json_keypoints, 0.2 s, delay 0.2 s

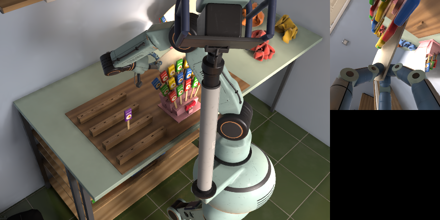R 408 -5 310, -5 -92 -38, 100 -3 -4, 0, tips 0 -10 146, 5 3 145, -5 3 145. Base. Camera -436 800 1242, 48 -50 -73, -67 -74 6
{"arm": {"points": [413.3, 105.7, 355.4, 397.7, -4.7, 309.9, 417.7, -5.4, 309.1], "thumb": [0.0, -9.9, 146.4], "index": [4.8, 3.4, 145.4], "middle": [-5.5, 3.3, 145.3]}, "base": [0.0, 0.0, 0.000]}

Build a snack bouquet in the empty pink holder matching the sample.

{"arm": {"points": [412.0, 138.3, 309.2, 386.8, 23.8, 276.7, 426.6, 22.3, 275.6], "thumb": [0.0, 10.3, 134.1], "index": [-18.6, -10.6, 126.0], "middle": [17.8, -10.2, 126.9]}}
